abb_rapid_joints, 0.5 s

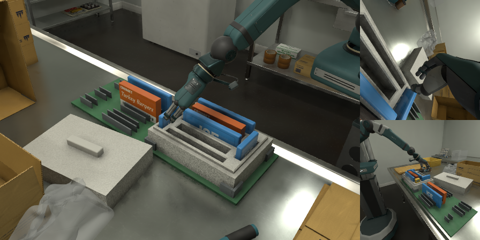R joints -75 50 79 6 -40, 252 696 159, 44 13 -89, -28 96 0, 25, tips 15 27 125, 21 67 125, 5 67 125. Torso joints 732. Base. Camera -372 1201 745, 61 -51 -60, -63 -78 2
MoveAbsJ [-75.3,49.9,79.2,6.0,-40.3], vmax, fine, tool0;
g_MoveTo 25.0;
Set_thumb [14.8,26.8,124.5];
Set_index [21.0,66.7,125.2];
Set_middle [4.6,66.8,124.9];
Set_torso [732.1];
Set_base [0.0,0.0,0.0];

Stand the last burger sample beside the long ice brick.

g_MoveTo 24.9;
Set_thumb [14.6,26.6,123.7];
Set_index [21.0,66.5,125.2];
Set_middle [4.6,66.9,124.8];
Set_base [132.9,-4.3,-3.9];
